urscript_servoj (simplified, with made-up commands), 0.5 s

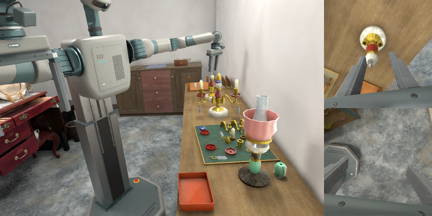R joints 107 75 -77 111 -74 115 -140, 454 -477 442, 0 0 -100, 0 -100 0, 128. L joints 102 99 -95 71 80 -101 -49, 284 868 267, -13 5 -99, -35 -94 0, 51. Torso joints 788. Base. Camera 928 -608 594, -59 72 -37, 79 60 -9
right: servoj([1.8648, 1.3171, -1.3478, 1.9411, -1.2992, 2.0124, -2.4478])
right: rq_move(0)
left: servoj([1.7813, 1.7336, -1.6569, 1.2465, 1.3927, -1.7636, -0.8573])
left: rq_move(154)
set_torso([0.788])
set_base([0.000, 0.000, 0.0000])

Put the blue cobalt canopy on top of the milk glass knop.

right: servoj([1.8604, 1.3198, -1.3500, 1.9443, -1.3022, 2.0063, -2.4489])
left: servoj([1.8438, 1.7413, -1.6837, 1.7158, 1.4775, -1.8877, -0.4093])
left: rq_move(152)
set_torso([0.790])
set_base([0.000, 0.000, -0.0004])
